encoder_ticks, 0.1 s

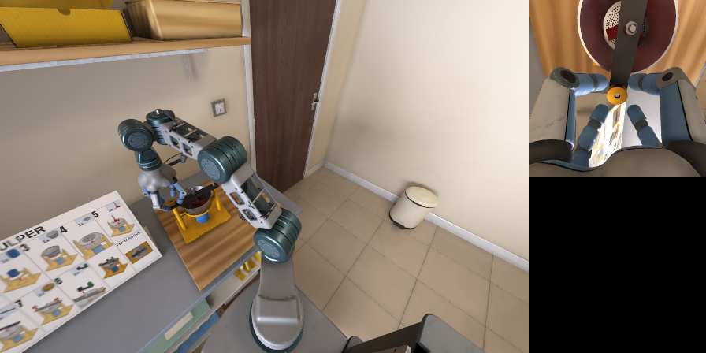R joints 46 -61 32 58 -70 90 -53, 549 55 212, 0 0 -100, -75 66 0, 46, tips 0 -32 158, 32 0 158, 0 33 157, -33 0 158. Torso joints 581. Base. Camera 0 104 701, 54 -52 -66, -70 -72 0
2569,1355,2410,2708,1246,3071,1444,46,0,-32,158,32,0,158,0,33,157,-33,0,158,581,0,0,2048

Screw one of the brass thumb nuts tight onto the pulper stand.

2585,1338,2421,2698,1239,3070,1185,40,0,-29,158,28,0,158,0,29,157,-29,0,158,582,0,0,2048
